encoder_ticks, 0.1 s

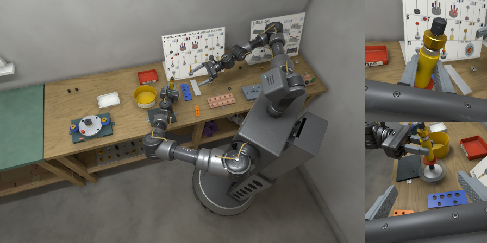R joints 89 68 -113 128 -6 -15 -100, 515 -215 203, 58 67 -47, 76 -65 0, 110. L joints 75 17 -109 84 13 -4 -103, 630 -101 164, 41 -89 -21, -91 -41 -3, 28. Torso joints 744. Base. Camera 147 602 1244, 23 -42 -88, -84 -55 4
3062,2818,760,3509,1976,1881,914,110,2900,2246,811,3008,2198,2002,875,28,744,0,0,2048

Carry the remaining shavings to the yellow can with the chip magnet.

3062,2819,760,3511,1976,1879,914,110,2920,2256,819,3029,2185,1994,886,0,744,0,0,2048
